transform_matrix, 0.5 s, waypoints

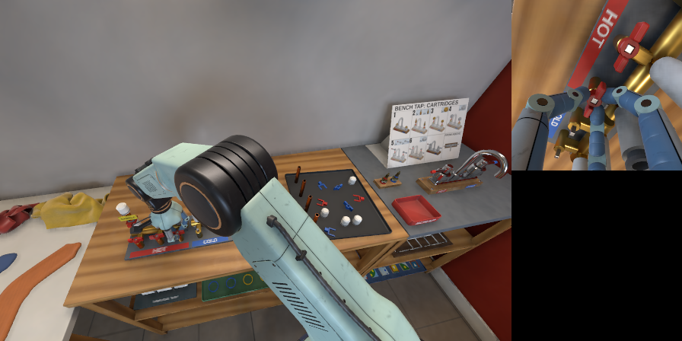R 429 401 927, -1 -2 -100, 100 -1 -1, 14, tips 0 -18 147, 12 7 146, -11 7 146. Base. Head -11 45. Camera 50 195 1561, 69 -13 -71, -18 -98 0
matrix: 0.012 1.000 -0.010 0.429 1.000 -0.012 -0.017 0.401 -0.018 -0.009 -1.000 0.927; gripper: 0.014; thumb: 0.000 -0.018 0.147; index: 0.012 0.007 0.146; middle: -0.011 0.007 0.146
base: 0.000 0.000 0.000
head: -0.184 0.787

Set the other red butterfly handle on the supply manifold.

matrix: 0.012 1.000 -0.009 0.429 1.000 -0.012 -0.018 0.401 -0.018 -0.009 -1.000 0.926; gripper: 0.032; thumb: 0.000 -0.025 0.147; index: 0.021 0.012 0.146; middle: -0.021 0.012 0.146
